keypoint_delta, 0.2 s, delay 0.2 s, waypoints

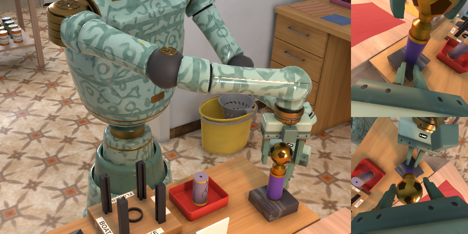R 271 655 883, 0 100 -1, 100 0 3, 70. L 289 766 919, -37 59 -72, -89 0 45, 20. Base. Camera 816, 1 52 85, 100 -1 0

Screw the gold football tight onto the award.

R501500499536500430463501571 L499508500501503503501504503 B500501500
